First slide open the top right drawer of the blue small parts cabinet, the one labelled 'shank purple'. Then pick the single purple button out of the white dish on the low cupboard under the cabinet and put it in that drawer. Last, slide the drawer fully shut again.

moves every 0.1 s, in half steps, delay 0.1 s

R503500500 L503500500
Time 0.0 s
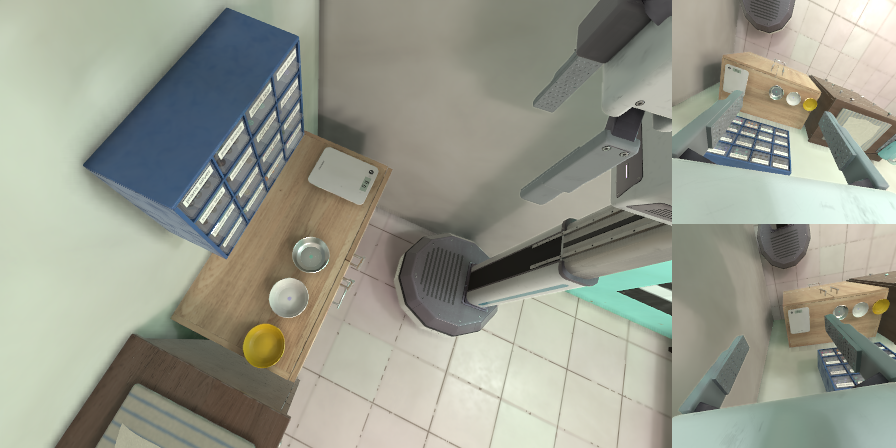C570 R602566378501600500467500406104e663508391 L556567295500600500467500405104e618511289

R503504500e496506498 L503504500e494506499
R503514500e496516498 L504514499e494516499
R506530501e497532500 L506528501e496532498
R506544501e495544506 L504544502e495544506
R504556502e491552522 L504556502e495550524
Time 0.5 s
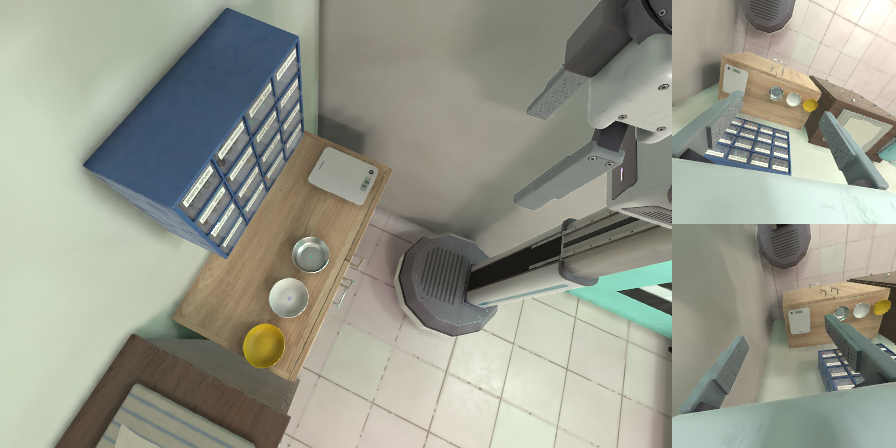C570 R602570378501600500467500406104e663511392 L556571295500600500467500405104e618513290

R502552503e492548516 L503552500e496548518
R504546502e495546506 L504546502e496546508
R504542499e496544498 L506540501e496544498
R505540496e496544498 L506540498e496544498
R503540498e496544498 L505540496e495544496
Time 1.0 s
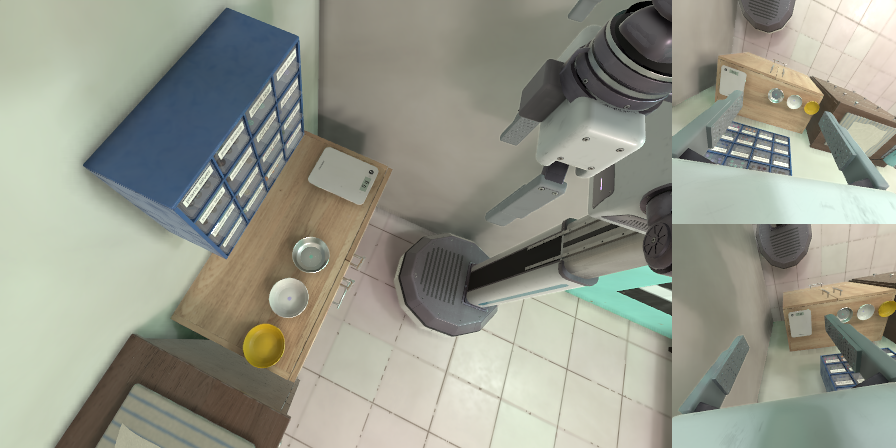C570 R602583379501600500467500406104e662522395 L556583295500600500467500405104e618525293

R504542499e496544498 L503542498e494546499
R503544500e496546501 L503544500e496546501
R502542503e498544497 L502542503e495546496
R502538503e499542488 L504538502e496544488
R504528499e502538473 L504528499e496542471
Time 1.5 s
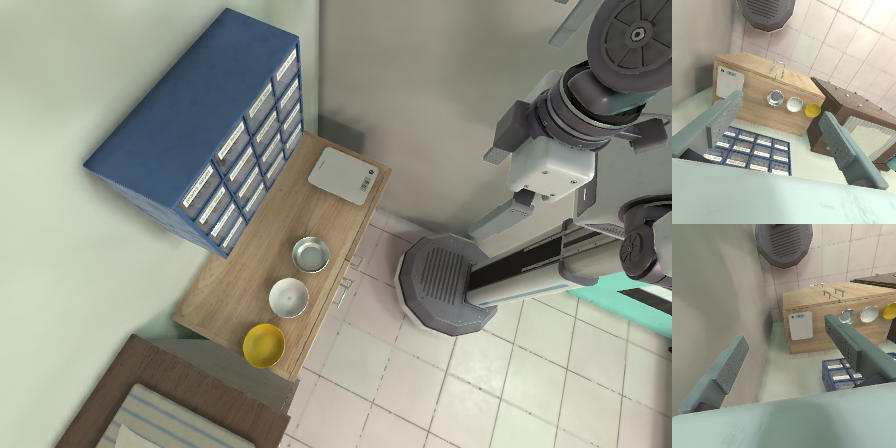C570 R602592378501600500467500406104e662533395 L556593295500600500467500405104e618536293

R506514498e500524477 L504514499e496526475
R505502496
hold
hold
hold
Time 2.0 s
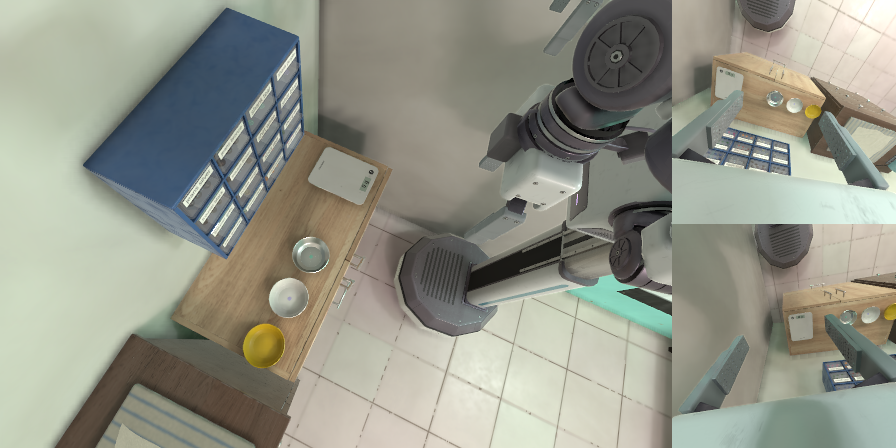C570 R603596378501600500467500406104e663538391 L557597295500600500467500405104e619541289

hold
L493498490494500502466
L482496476486500505500e492504519
L462494459476500508500e486510541
L445492446468498511500e477516560
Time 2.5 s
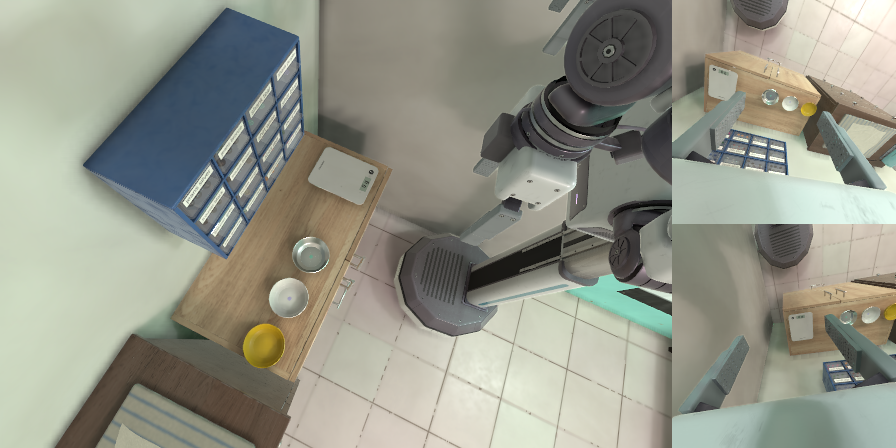C570 R602596378501600500467500406104e663538391 L554597292498600494467494406094e618541290

L433488438462498513500e464526572
L429486436459498516500e455538576
L430484433456500515500e446546575
L431484432456500515500
L431482432458498514500
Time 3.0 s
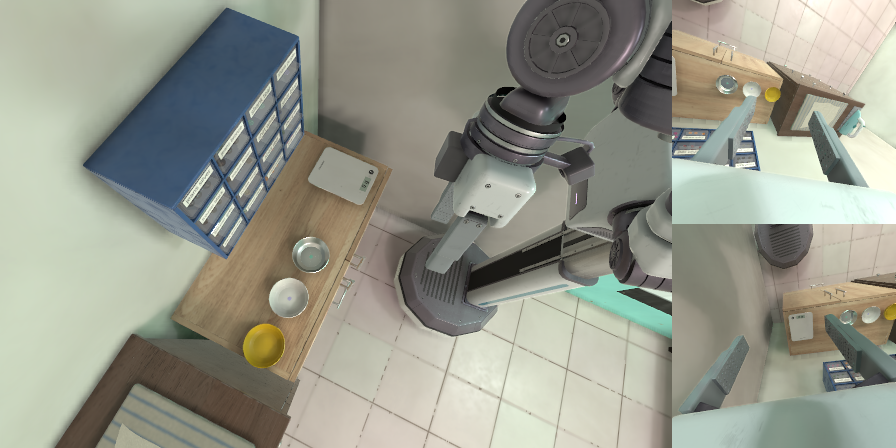C570 R602596379501600500467500406104e663538391 L537594276489592463471461412070e609548306

L432480433458498514500
L432480433458500514500
L431480434456500515500
L429478436458500517500e428580527
L434478439456500515500e426582518
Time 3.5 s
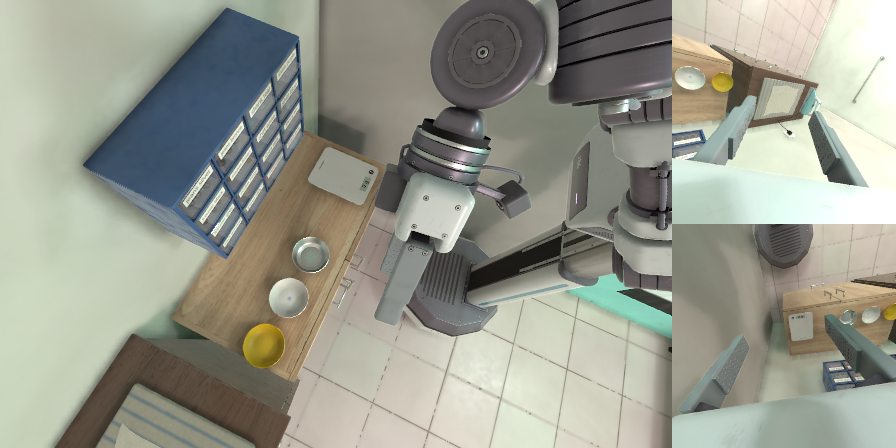C570 R602596378501600500467500406104e663538391 L519590259480572434478431431070e594562317

L440480443458500514500e435584516
L448480451457502512500e442588519
L458480461458504511500e448594521
L468480471457506510500e451606524
L478480481456506508500e456616525
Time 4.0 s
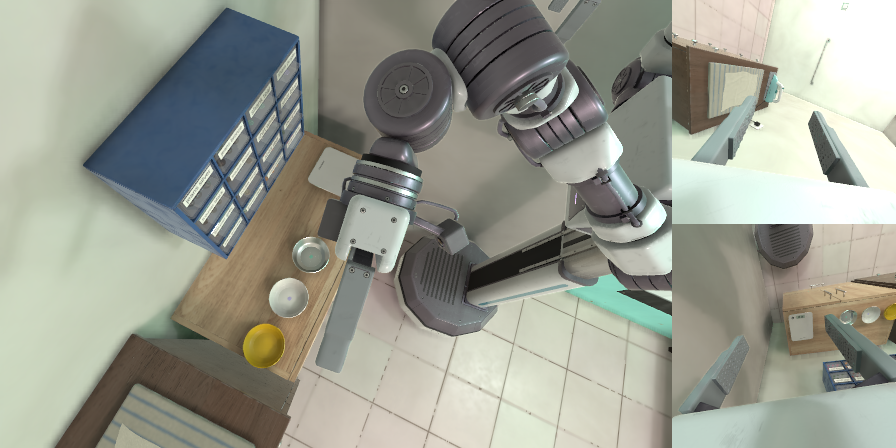C570 R602596378501600500467500406104e663538391 L505585247473543414485410460070e579583322

L486482491458508507500e464622522
L490482497458510507500e468626514
L496482501458510504500e474626505
Re496500501 L500482503458508504500e476626488
L501482504458508504500e480622473
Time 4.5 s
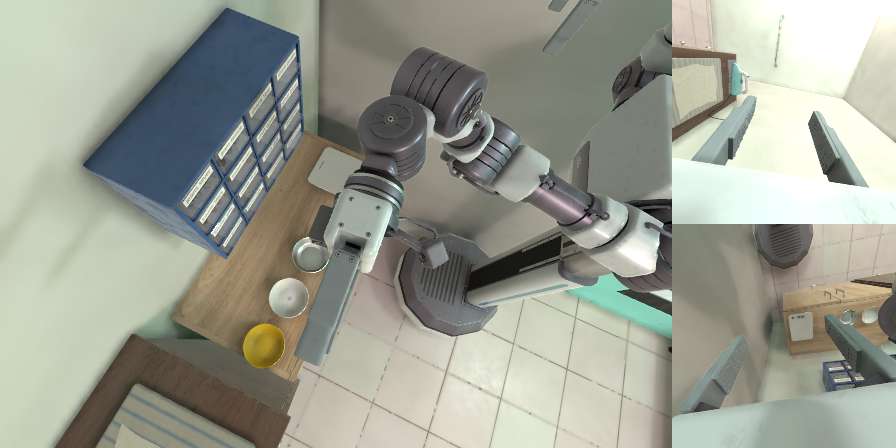C570 R602596378501600500467500406104e663538392 L501582245465512407488401492070e571612326

L501482504458508504500e480620457
L498482504458510504500e484612449
L496484505458510504500e492606446
L499484508458510504500
L500484510458508504500
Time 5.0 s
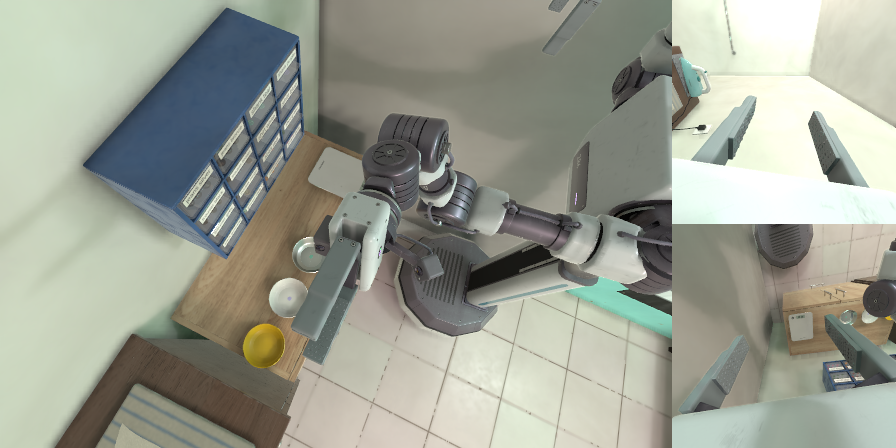C570 R602596378501600500467500406104e663538391 L500577247457475413492405532070e567641317

L501484512461508504500
L502488509470506503500
L502492506480504503500
L502494503488502501500
L504496502496502501500
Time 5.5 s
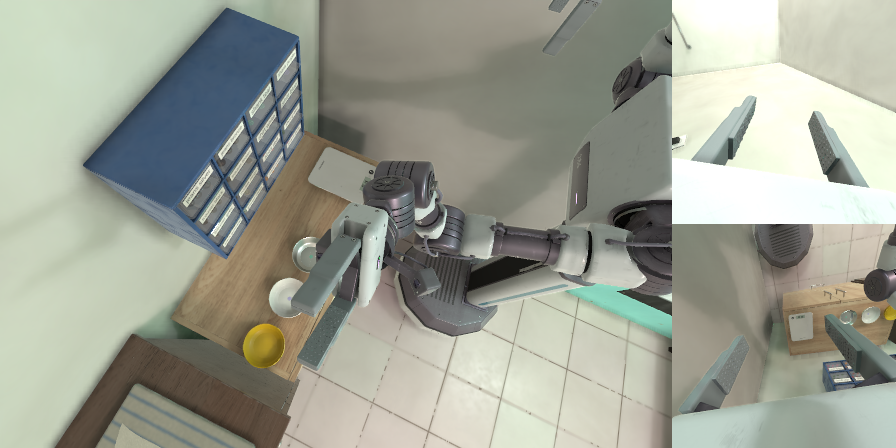C570 R602596378501600500467500406104e663538392 L499575249454453425496417555070e568658306

hold
hold
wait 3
L506496501
hold
L506496501
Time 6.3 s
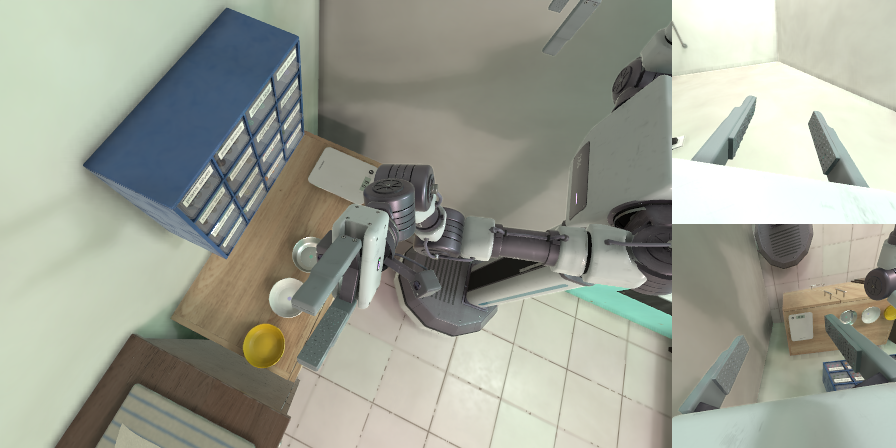C570 R602596378501600500467500406104e663538392 L499575249453452426496417556070e568659305

hold
hold
L504498509496504498500
L504500519491508494500
L502504536483514490500
L500508550476522488500
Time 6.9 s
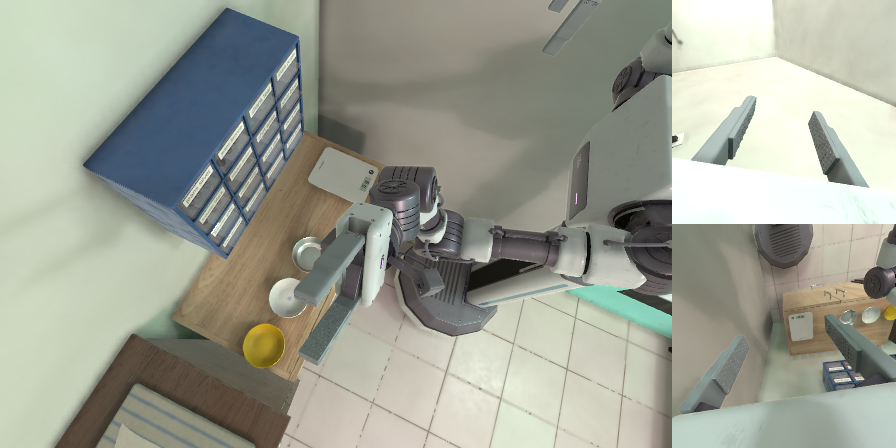C570 R602596378501600500467500406104e663538392 L499575251449450429496419559070e569661304

L499510558472526486500
L501510562471526484500e519552456
L502510563471526484500e517544450
L501512562471526484500e517540450
L501512562471528484500
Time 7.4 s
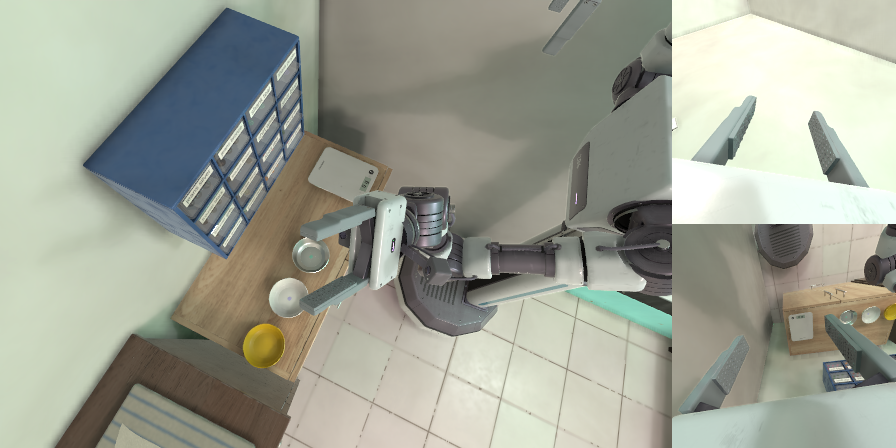C570 R602596378501600500467500406104e663538391 L499578266430445455502436577070e574673296

L501514564471528484500
L504514565471528484500
L504514565471526484500
L505514564471526484500
L504514565471528484500
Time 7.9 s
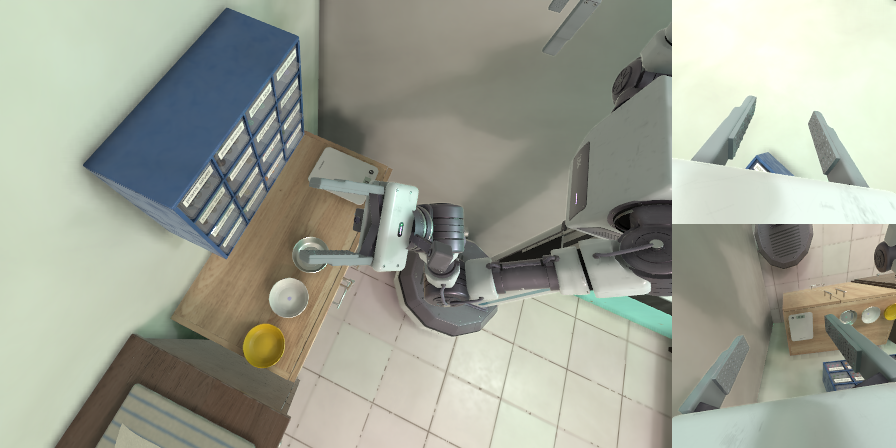C570 R602596378501600500467500406104e663538391 L498582281416448486513456589070e577680282

L505516564471528484500
L505518564472528483500
L508518564471528484500
L509516566471528484500e490450417
L509520568470528483500e485438426
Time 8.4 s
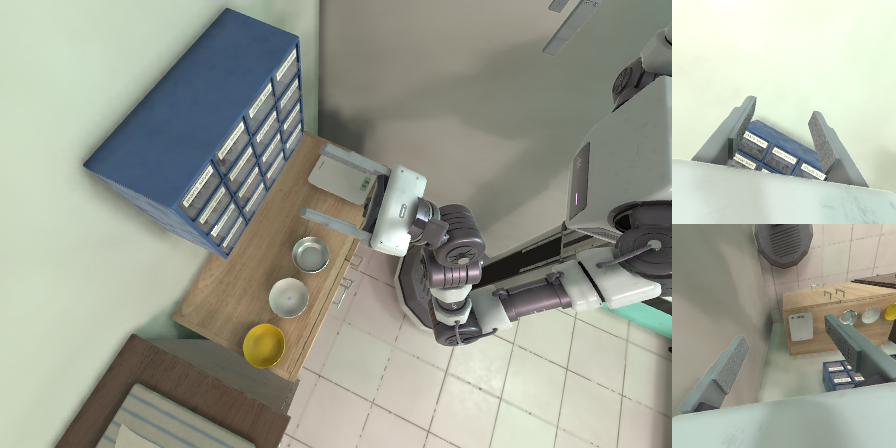C570 R602596378501600500467500406104e663538391 L499587297410461518529475592070e578677262

L508522571470528480500
L508526574472526479500
L508528577472524476500
L505534584472520473500
L506538591473516470500
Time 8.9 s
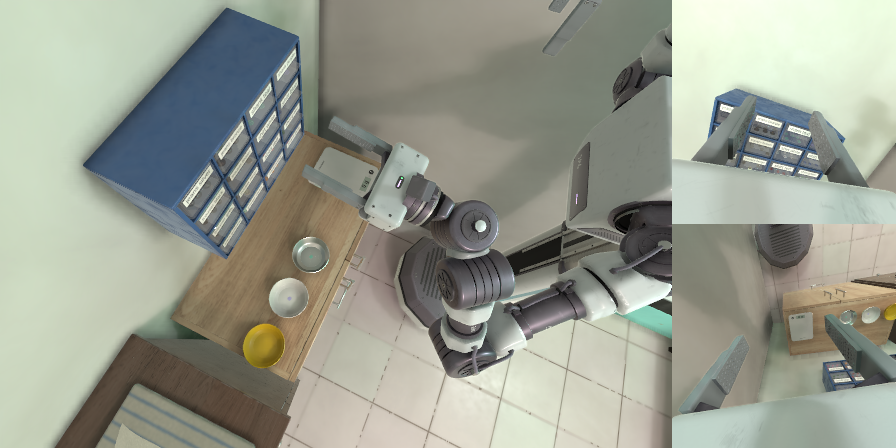C570 R602596378501600500467500406104e663538391 L500593312411481541543489589070e573660249

L504544599473510468500e452398546
L504546602474504465500e454380552
L502548603475500464500e463370560
L503550600477496462500e471370572
L505550604477496462500e482368579
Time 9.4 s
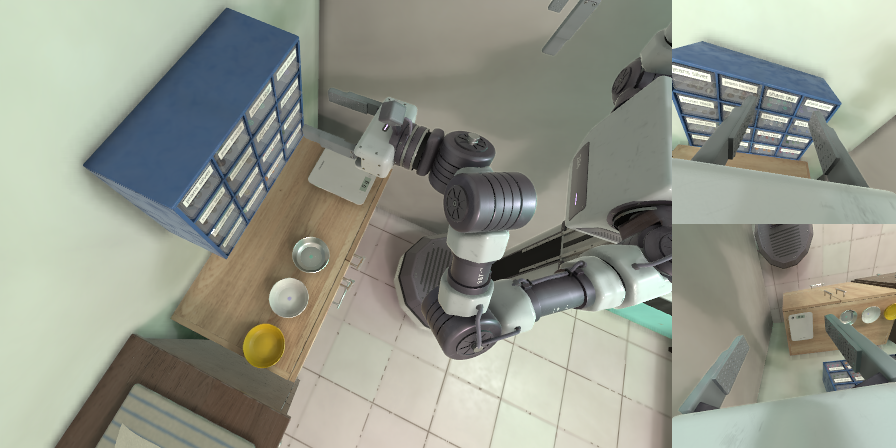C570 R602596378501600500467500406104e663538391 L499604336413515548547496588070e562634259

L507550600477496462500e494372585
L506550598477496462500e504382595
L507548590479496466500e511402602
L508534574484496475500e515426586
L508522551490498483500e514452562
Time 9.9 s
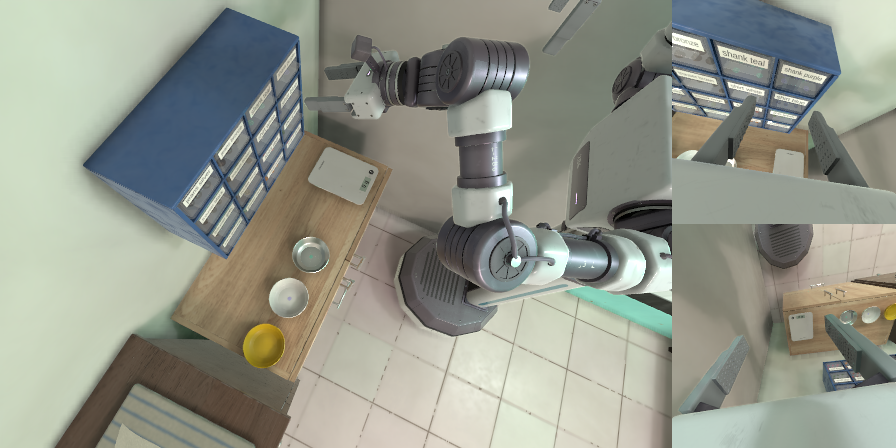C570 R602596378501600500467500406104e663538391 L499618362423552536542499591070e561604280

L505510526494500489500e509474536
hold
hold
L504500499
hold
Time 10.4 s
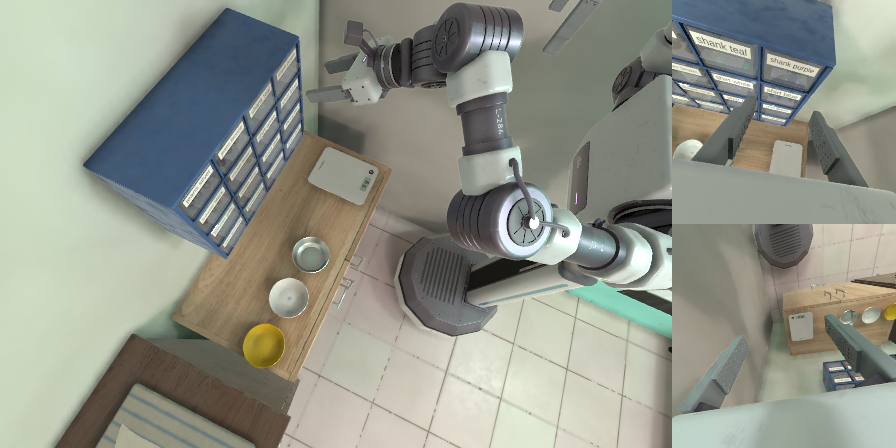C570 R602596378501600500467500406104e663538392 L499620366426558534542500591070e563597288

L499500506
L490502507
L474506512e503496508
L458510517501500502500e504496515
L453508520
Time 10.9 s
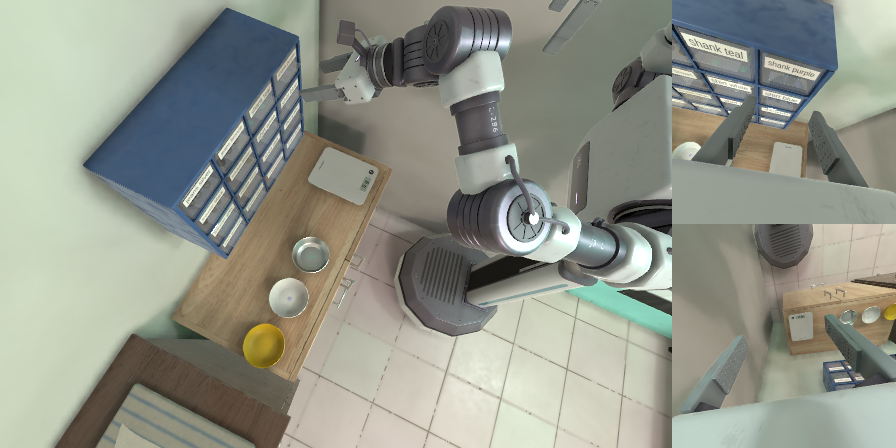C570 R602596379501600500467500406104e663538391 L495622368426558534542500591070e563597289

L460504520501502502500
L469500516
L477498512
L487498510
hold
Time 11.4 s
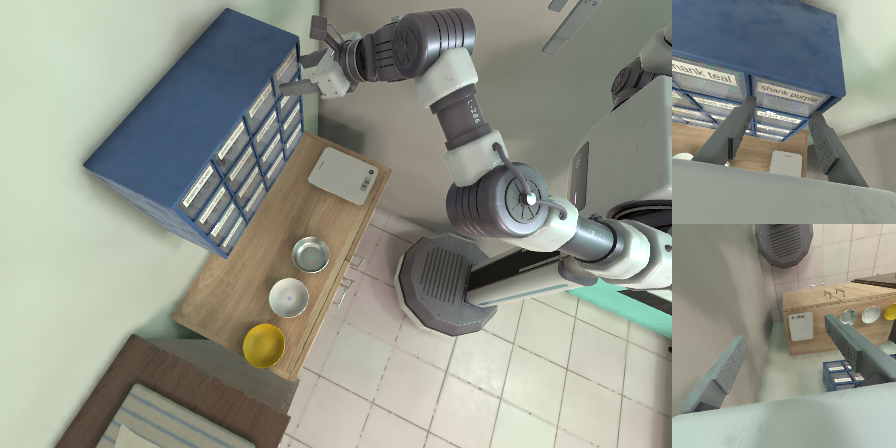C570 R602596378501600500467500406104e663538391 L486623372426557535543500590070e563597294

hold
hold
hold
L503500498500500500475
hold
hold
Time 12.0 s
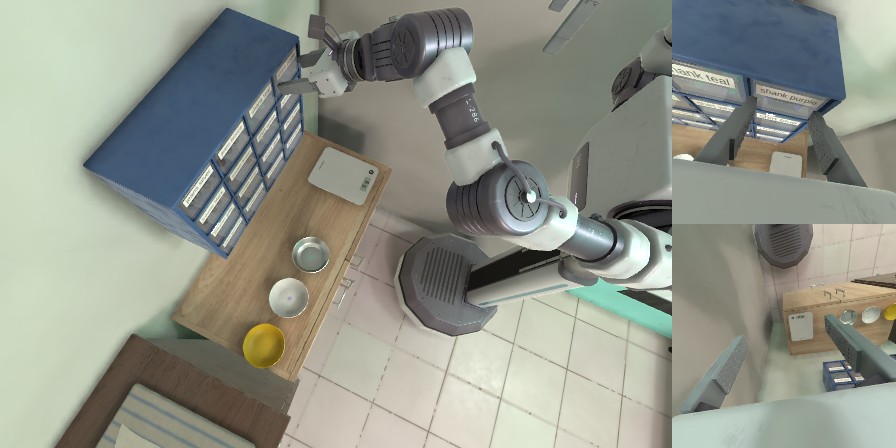C570 R602596378501600500467500406104e663538391 L486623372426557535543500590065e564597295

hold
hold
hold
L508496497
L518496491
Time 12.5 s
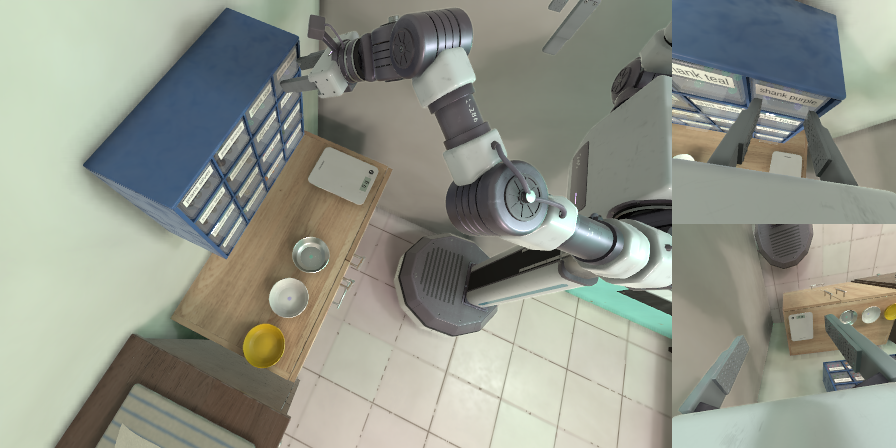C570 R602596379501600500467500406104e663538391 L486623373426557535543500590055e563598295

L535496484
L558496474
L573496468e501486454
L580496463e507468452
L580496463e514456452
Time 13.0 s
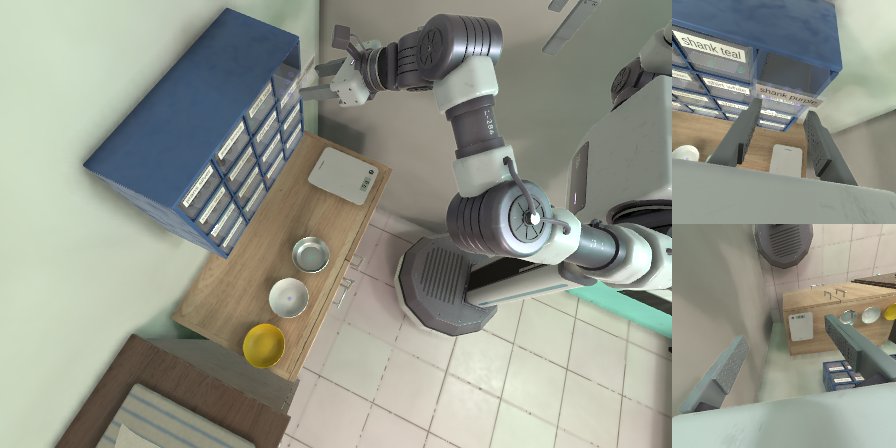C570 R602596378501600500467500406104e664538391 L495623368426557535542500591055e563597288

L578496464e519454456
L567496470e519456466
L550496477e516468478
L529496486e509480488
hold
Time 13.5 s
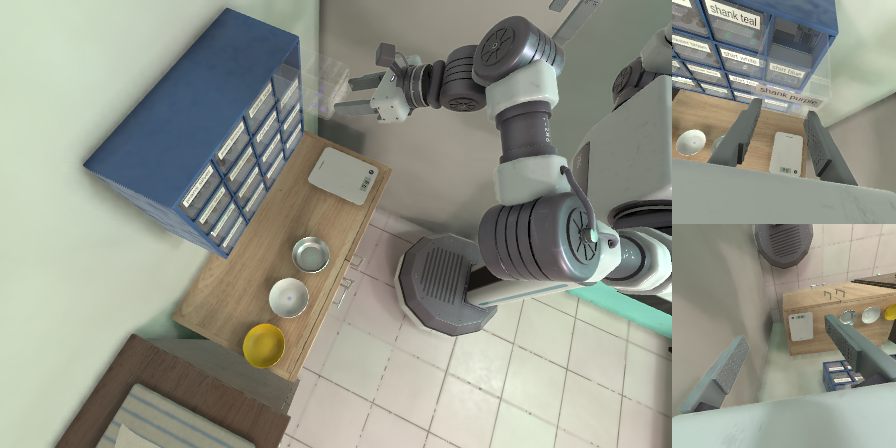C570 R602596378501600500467500406104e663538391 L512623360426557535542499591055e567587278

hold
hold
hold
L506496498498500501512
hold
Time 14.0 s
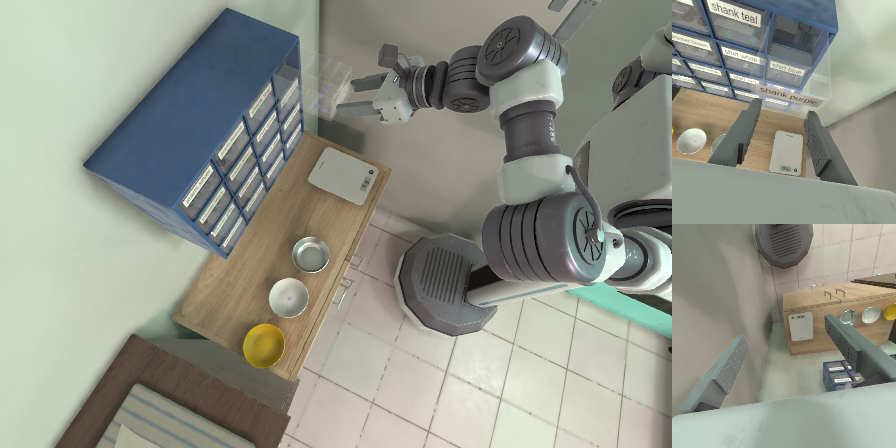C570 R602596379501600500467500406104e663538392 L512623360426557535542499591055e568585277

hold
L503500500
L503500500
L510506497
L521514492e504496489
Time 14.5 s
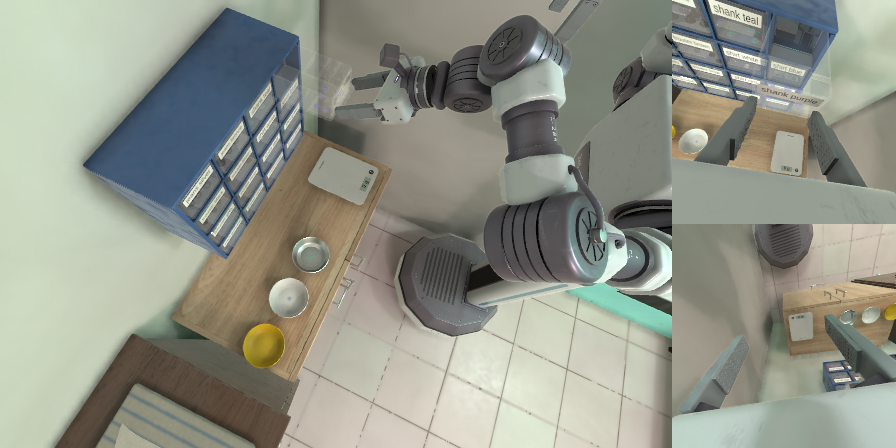C570 R602596378501600500467500406104e663538392 L513623360426557535542500591068e568585277

L534534479e509488478
L538552464500500497500e512484469
L519574448499496496500e506496461
L493590438497494492500e495524456
L474600432496494491500e486550451
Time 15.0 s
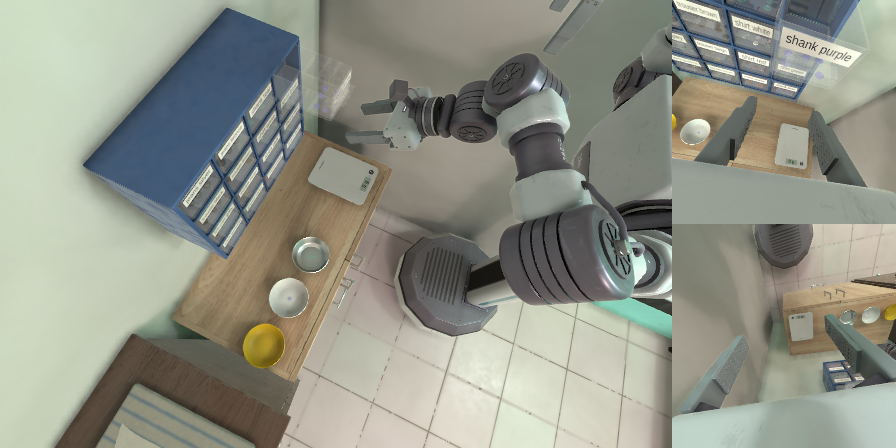C570 R603596378501600500467500406104e663538392 L518635352426558533541500591068e570583271

L466602431497494490500e482564446
L464600429498494491500e482574446
L468596431498492491500e484578449
L471596432497492492500e490576450
L471596432497494492500e497570452
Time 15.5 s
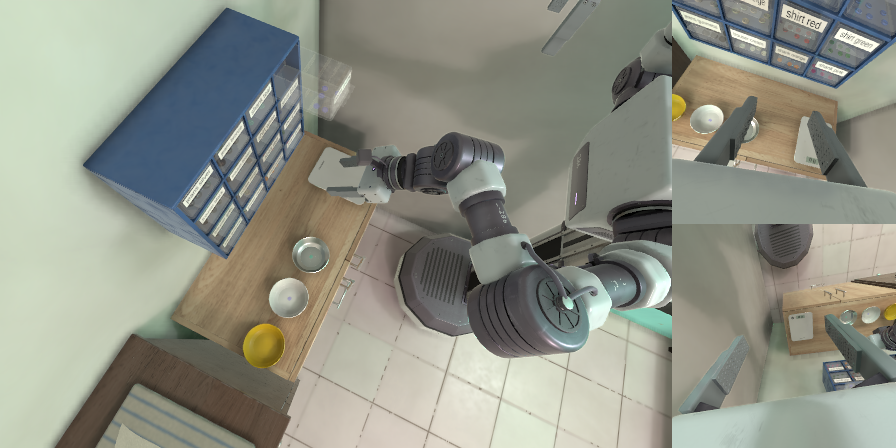C570 R602596378501600500467500406104e663538391 L509661335429565528535499594068e566598258

L470596433497494492500
L468596434497494492500
L468598434497494492500
L470598433497492492500
L470596433498492491500
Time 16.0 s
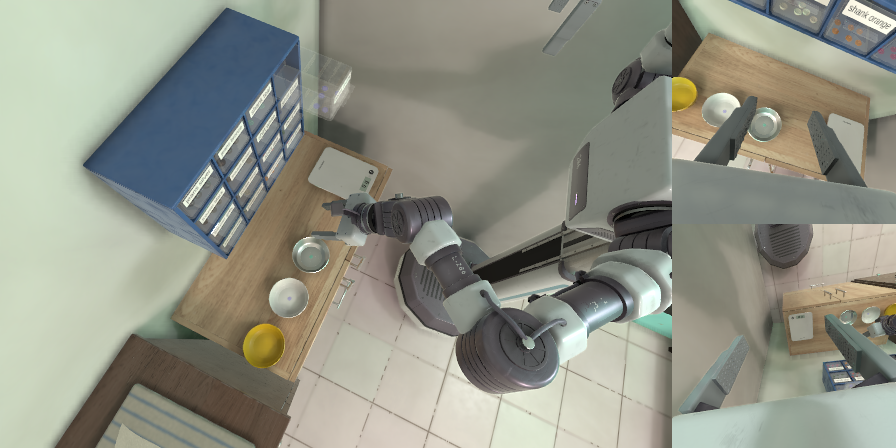C570 R602596378501600500467500406104e663538391 L501686318433571522530499595068e567614247

L470594433498494491500e503544480
L470596433497494492500
L470596433497494492500
L471596434497494492500
L468594434497494492500
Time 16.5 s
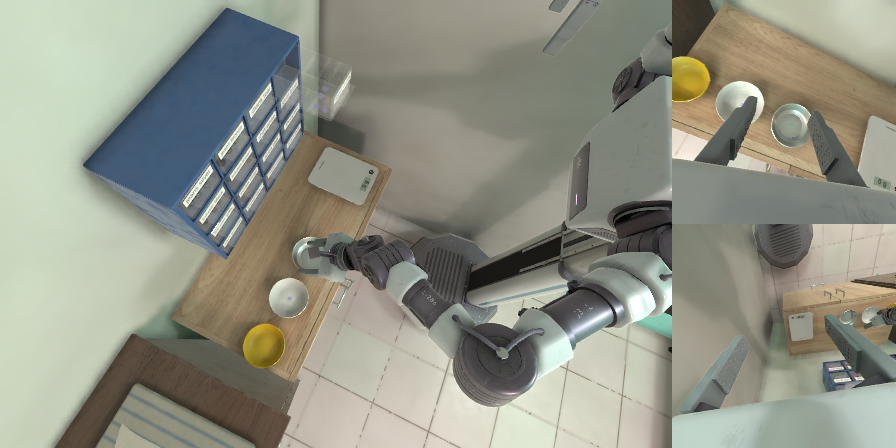C570 R602596378501600500467500406104e663538391 L493710301437576516524499597068e568626242

L468596434497492492500
L470592437498492491500
L474584442498494491500
L477572450498496494500
L485550466498496497500
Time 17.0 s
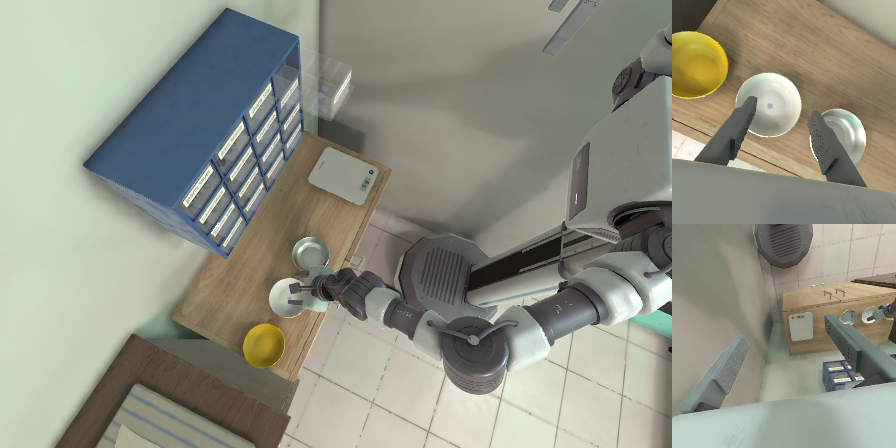C570 R602596378501600500467500406104e663538391 L484734284443581511519500598068e568638245

L492530479
L498510494
L503502498
hold
hold
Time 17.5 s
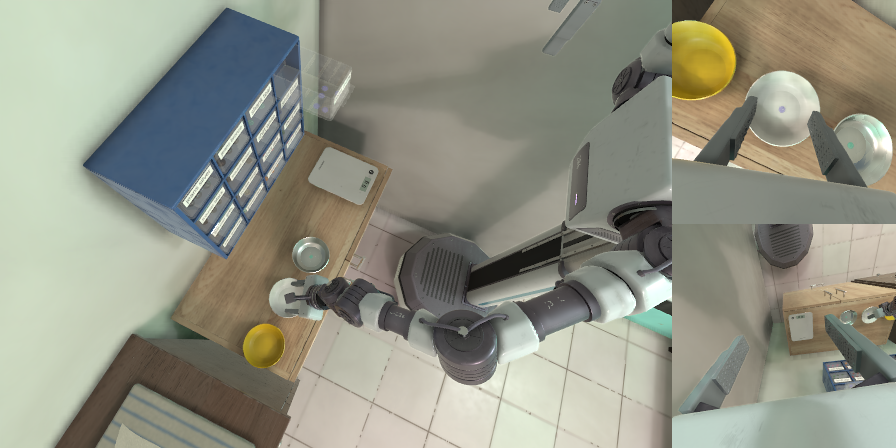C570 R602596378501600500467500406104e663538391 L482740280443582509517500599068e567643248

hold
hold
hold
L500496503
hold
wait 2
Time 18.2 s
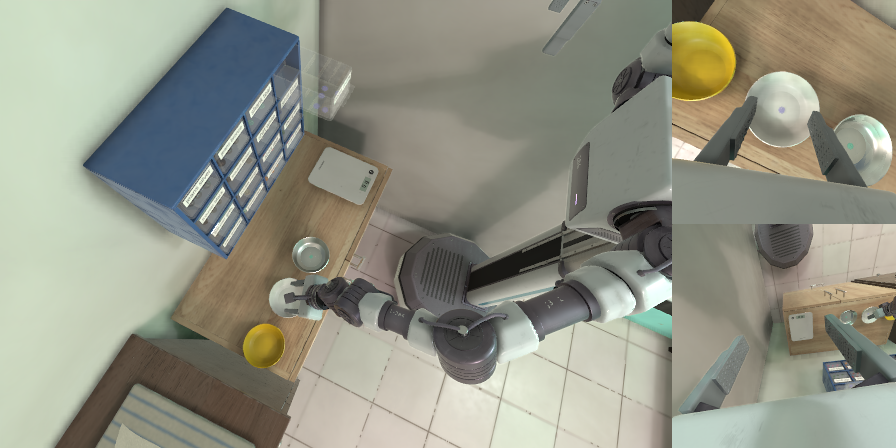C570 R602596378501600500467500406104e663538391 L482740280443582509517500599068e567643248

L500506503500500500460
L496516505500500500460
L490532507500500500460
L485544506500500500462
L482548506
L485544506500500500500
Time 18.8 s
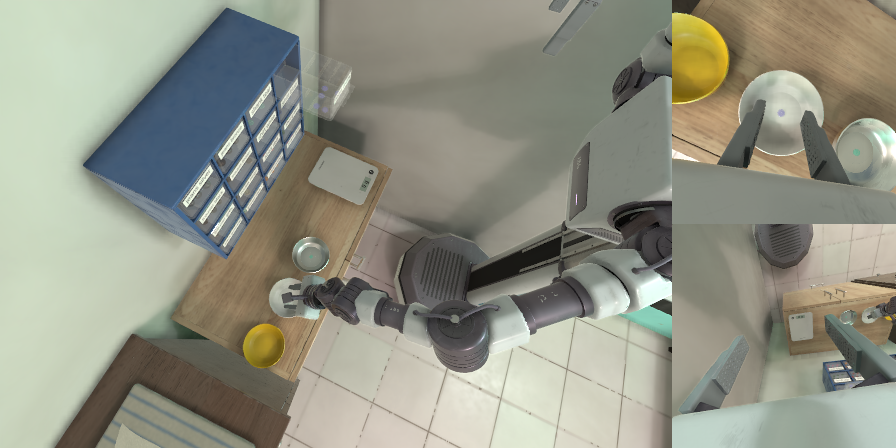C570 R602596378501600500467500406104e663538391 L480744281443582510517500599046e566648254

L491534504
L497522502
L498514501
L500510503
L501506502
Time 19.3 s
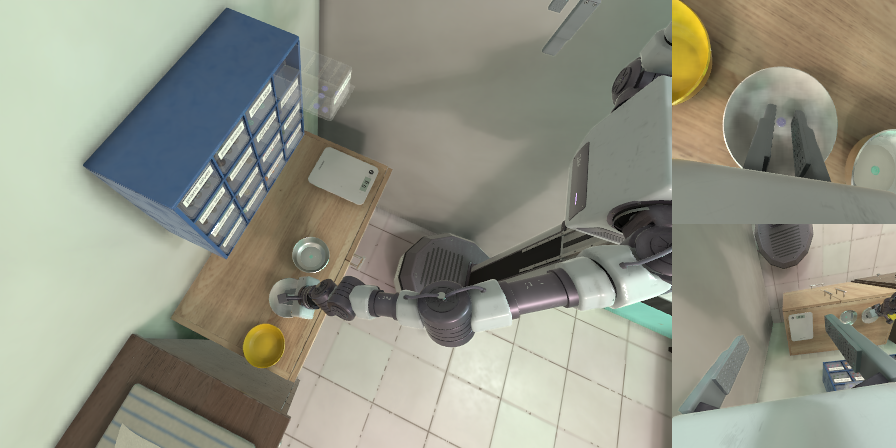C570 R602596378501600500467500406104e663538391 L477754282444582510517500599021e567657263

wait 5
L504496499
hold
L504496499
hold
hold
L503496500500500500487
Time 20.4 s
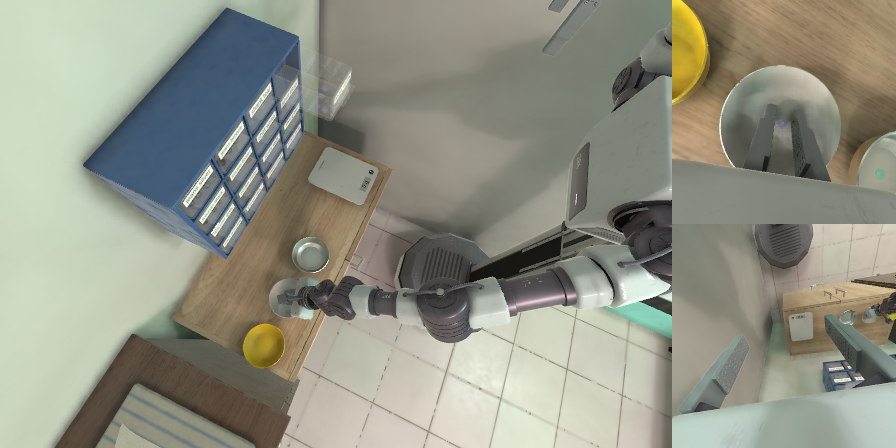C570 R602596378501600500467500406104e663538391 L476756282444582510517500599021e567658265

hold
hold
hold
hold
hold
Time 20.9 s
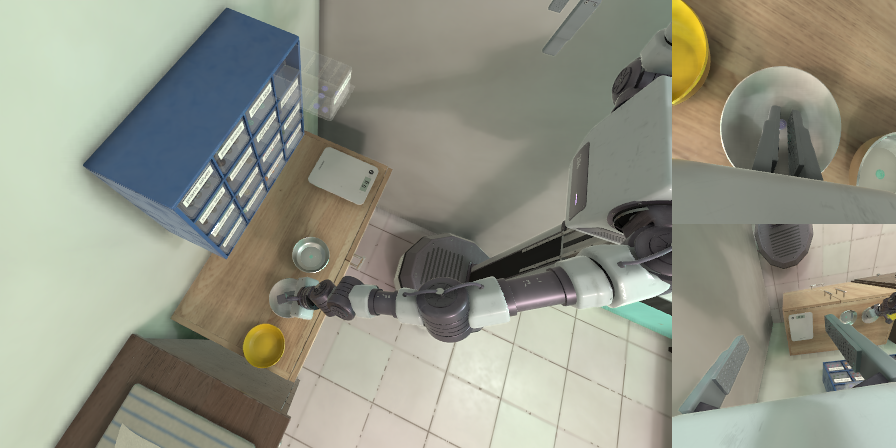C570 R602596378501600500467500406104e663538391 L476756282444582510517500599012e567659265

L506492501
L506482501500500500506
L507466500
L513446500
L520434497e494440449
L531432494e498436447
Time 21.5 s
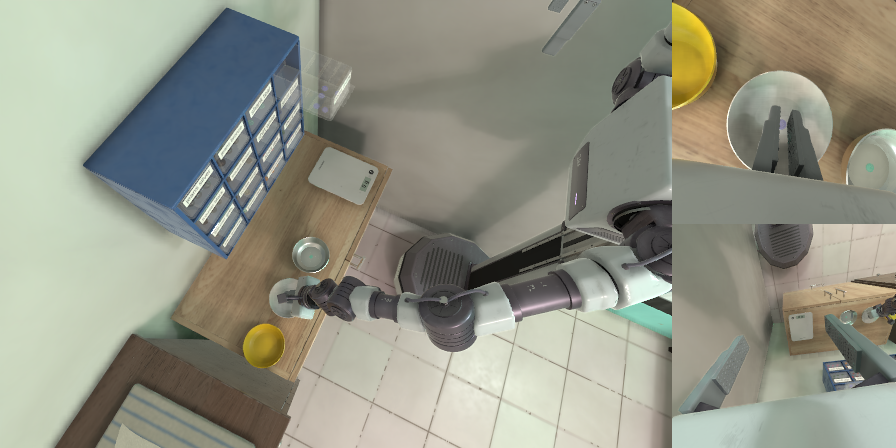C570 R602596378501600500467500406104e663538391 L477750282444582510517500599012e566653259

L532444493e502448456
L525460496e504470469
L514478499
hold
hold
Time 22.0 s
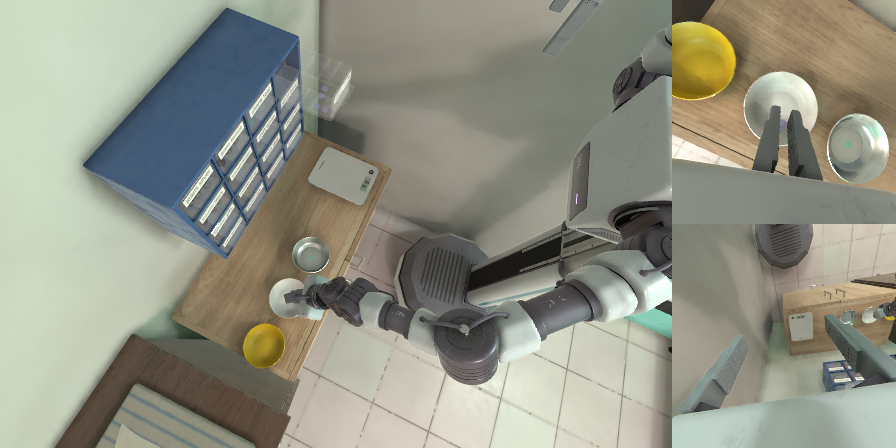C570 R603596378501600500467500406104e663538391 L482739281444582510517500599012e567642248

hold
hold
L504486505
L506474511
L506450525501502502500
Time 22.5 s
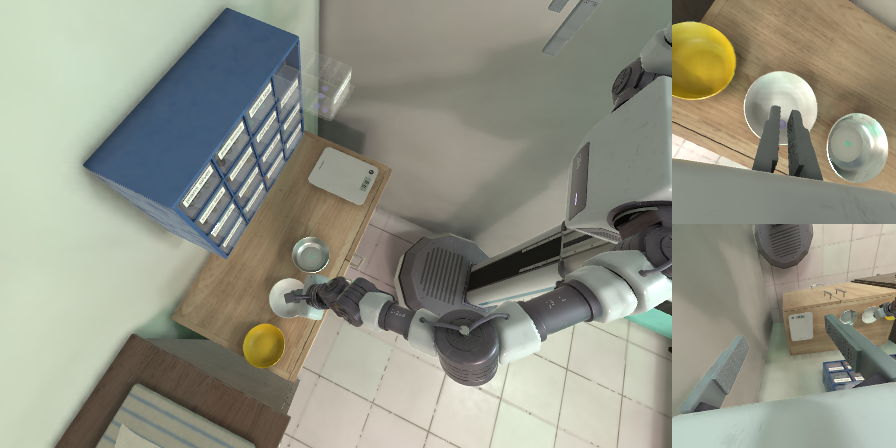C570 R602596378501600500467500406104e663538391 L483738281444582510517500599012e567641248

L509432536500504500500
L509410546500506500500
L511398552500506500500
L512390556501506502500
L512388556501506502500
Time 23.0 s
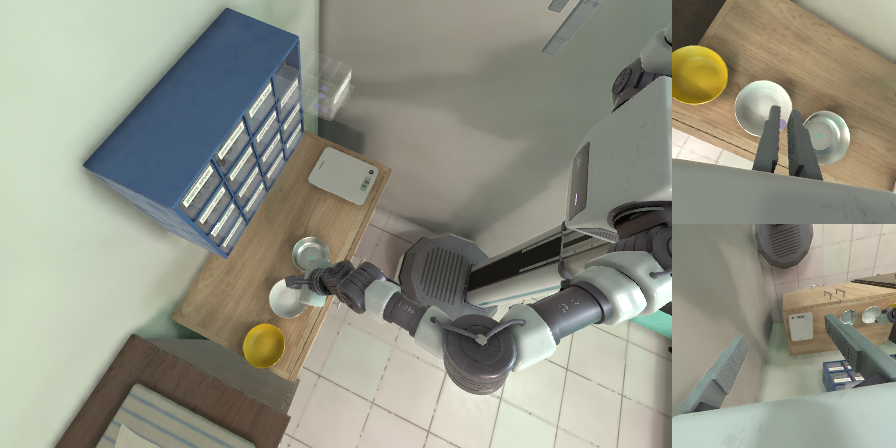C570 R602596378501600500467500406104e663538391 L484721289444582512520500598012e567631245

L512392556500506500500e493440518
L510390557498506501500
L510390557498506501500
L512390556500506500500
L512390556500506500500
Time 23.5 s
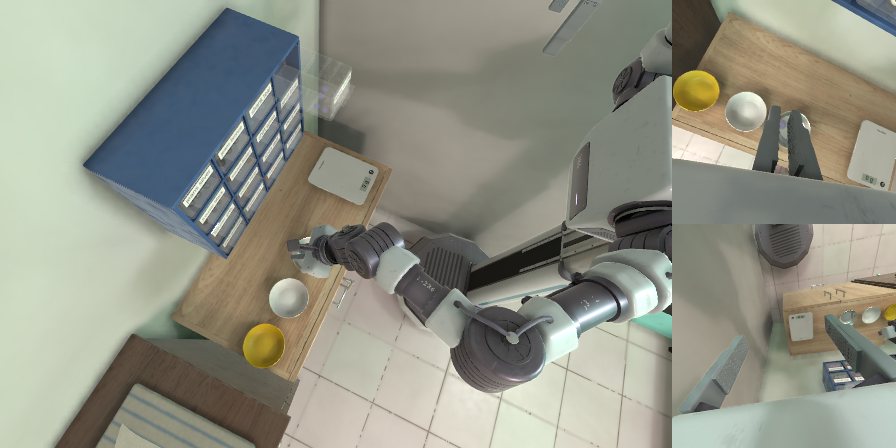C570 R602596378501600500467500406104e663538392 L486694303443581515525500597012e566617248

L514390555500506500500
L513390558501508502500
L512392556501506502500e501438542
L512392556500506503500
L512388556498506501500
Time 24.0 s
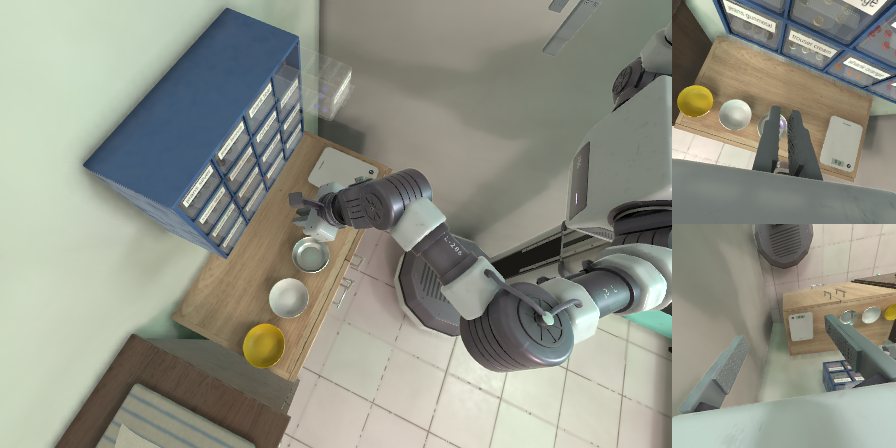C570 R602596378501600500467500406104e663538392 L489667316443580519531499595012e566603255

L512388556500506500500
L512390556500506500500
L512390556501506502500
L514390555500506503500
L515392556500506503500e524436569
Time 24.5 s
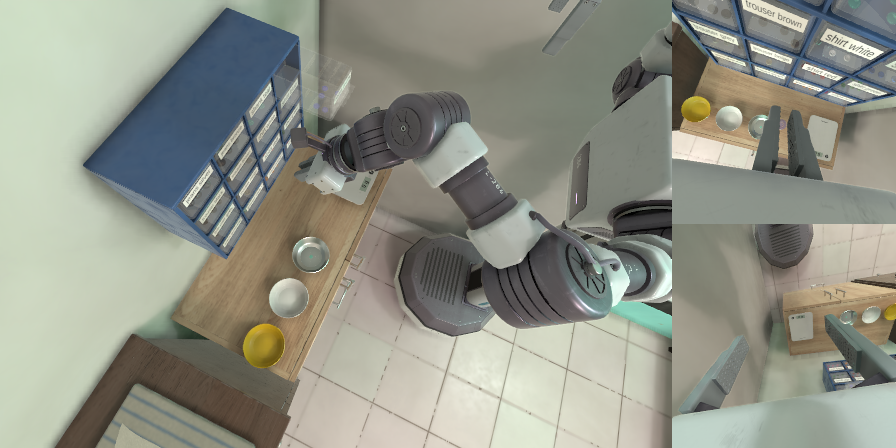C570 R602596378501600500467500406104e663538392 L491640330444580522536500593012e568587267

L514392559500508503500e533432578
L514398565e534442589
L517410572501504502500
L518432581501504502500
L518458584
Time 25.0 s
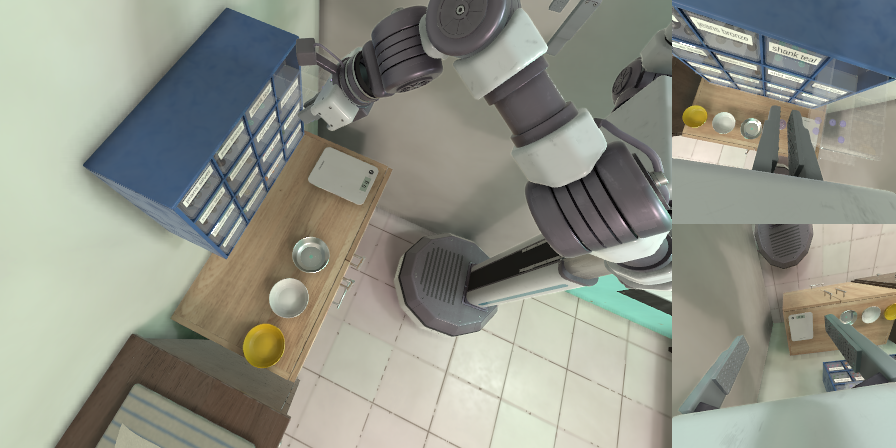C570 R602596378501600500467500406104e663538391 L493617343444579525540500592012e575573286

L516482588
L514504585499500498500
L506532565496500495500
L497554542495500494500
L487568522496500491500e498552567
